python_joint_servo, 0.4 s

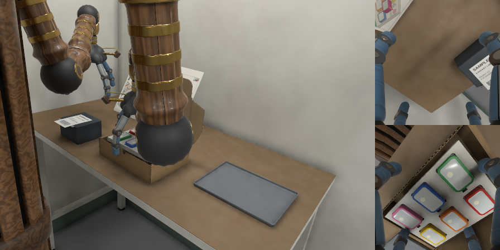R joints 64 10 -115 110 9 -106 54, 391 48 882, 0 0 -100, 100 -1 0, 178, tips 0 -98 179, 105 0 177, 0 99 179, -105 0 177. L joints -51 17 89 116 -19 -115 44, 476 440 967, 0 0 -100, 0 -100 0, 195, tips 0 110 179, 110 0 179, 0 -110 179, -110 0 179. Torso joints 560. Base. Camera -220 -588 1319, 75 54 -38, 61 -78 9
right.servo_j([1.118, 0.167, -2.003, 1.916, 0.154, -1.843, 0.939])
right.gripper.move(0.178)
right.move_thumb(0.000, -0.098, 0.179)
right.move_index(0.105, 0.000, 0.177)
right.move_middle(0.000, 0.099, 0.179)
right.move_ring(-0.105, 0.000, 0.177)
left.servo_j([-0.889, 0.296, 1.556, 2.029, -0.329, -2.011, 0.760])
left.gripper.move(0.195)
left.move_thumb(0.000, 0.110, 0.179)
left.move_index(0.110, 0.000, 0.179)
left.move_middle(0.000, -0.110, 0.179)
left.move_ring(-0.110, 0.000, 0.179)
torso.move(0.560)
base.move(0.000, 0.000, 0.000)

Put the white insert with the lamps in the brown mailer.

right.servo_j([1.113, 0.194, -2.030, 1.835, 0.173, -1.745, 0.963])
right.gripper.move(0.163)
right.move_index(0.050, 0.006, 0.179)
right.move_middle(0.001, 0.078, 0.182)
right.move_ring(-0.051, 0.006, 0.179)
